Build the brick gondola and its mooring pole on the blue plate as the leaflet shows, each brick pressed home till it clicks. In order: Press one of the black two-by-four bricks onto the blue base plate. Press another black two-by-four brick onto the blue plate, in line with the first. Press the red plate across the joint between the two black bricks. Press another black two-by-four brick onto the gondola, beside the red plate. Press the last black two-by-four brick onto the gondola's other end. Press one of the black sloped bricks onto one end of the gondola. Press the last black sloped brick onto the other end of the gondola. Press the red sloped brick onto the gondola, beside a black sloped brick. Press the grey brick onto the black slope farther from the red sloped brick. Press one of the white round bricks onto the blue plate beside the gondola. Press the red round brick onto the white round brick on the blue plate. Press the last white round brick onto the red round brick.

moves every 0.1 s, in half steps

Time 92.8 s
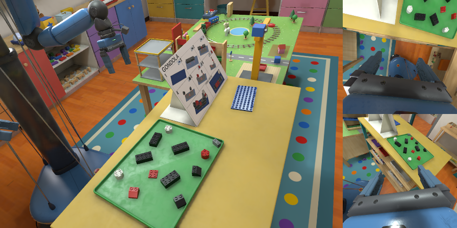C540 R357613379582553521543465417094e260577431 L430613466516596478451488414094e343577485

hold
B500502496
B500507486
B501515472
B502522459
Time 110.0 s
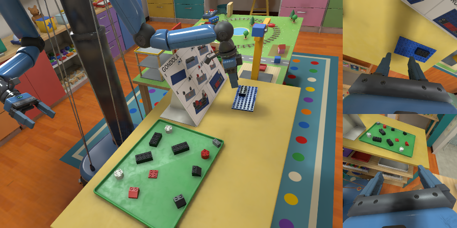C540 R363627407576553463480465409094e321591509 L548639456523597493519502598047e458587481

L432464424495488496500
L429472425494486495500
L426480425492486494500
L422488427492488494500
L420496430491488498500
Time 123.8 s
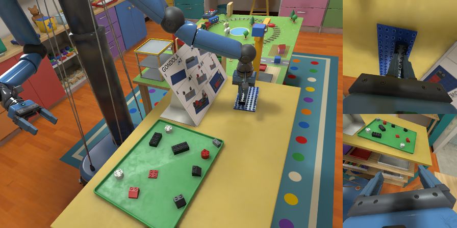C540 R361636408577552463479465409094e321599509 L563666469505599514407500537013e492573475

hold
L496516502
L496494499500500500500
L494472488500502500500
L489450472500506500500
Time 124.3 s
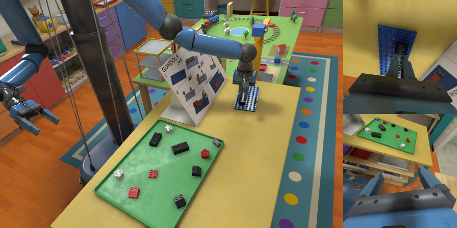C540 R363636407576553463480465409094e321599509 L563664467505599514407499537013e486579476

L479440447501514498500
L473438425501520496534
L473446412500524497500
L477456408500528497500
L473462405500528497500
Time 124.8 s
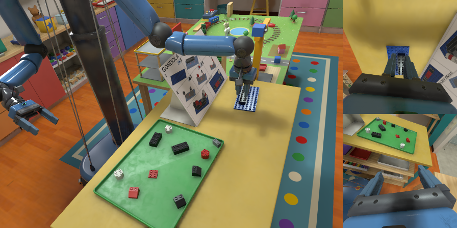C540 R362635407576553463480465409094e321599509 L556648447511599512416502555031e476584470

L468468406501526498500
L463470405502524497500
L458472406501522496500
L455478407499522494500
L452484407499524494500
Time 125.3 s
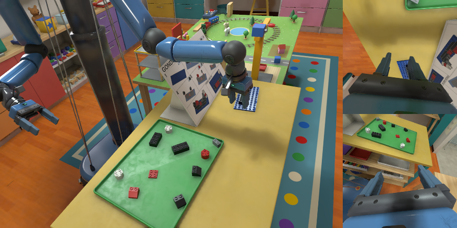C540 R363635407576553463480465409094e321599509 L546640421517598510431504573047e470585460

L451486409499524494500
L448488409499524492500
L444492411497524490500
L439494415496526489500
L431498421493526492500
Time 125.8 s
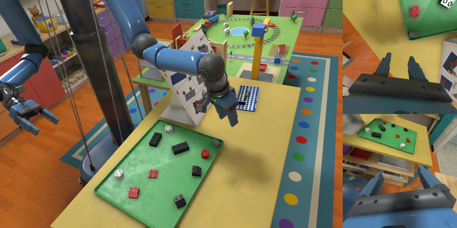C540 R363635407576553463480465409094e321599509 L532638398526596505449509585047e461586453

L422506427494526495500
L417512438492526497500
L411518451493524500500
L408522463500524503500
L403526473510524503500
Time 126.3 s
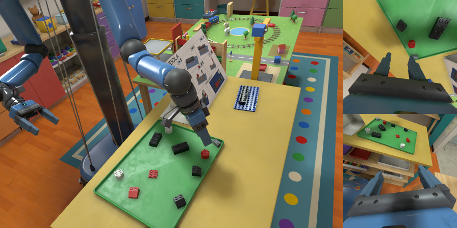C540 R363635407576553463480465409094e321599509 L507641380529596493474515595047e450590453

L401530479512522501500
L400534480510522500500
L402536481509524502500
L403538483509524502500
L405540484509524502500
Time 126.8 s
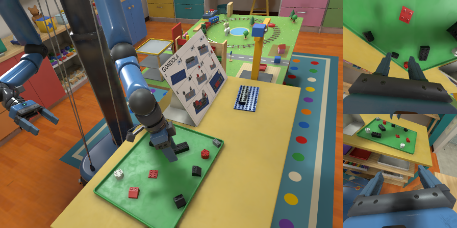C540 R363636407576553463480465409094e321599509 L482650375527596496494506600047e440592453

L409542485507522500500
L430542487506518502500
L455536494503512502500
L480528497502506501500
L493522500
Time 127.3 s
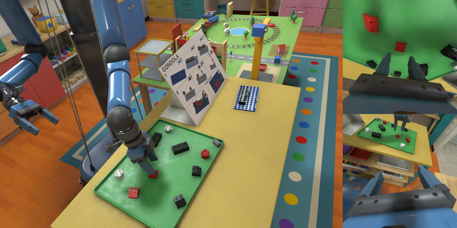C540 R363636407576553463480465409094e321599509 L463661371526596498511500599047e435592451

L500512500
hold
hold
hold
L503520500
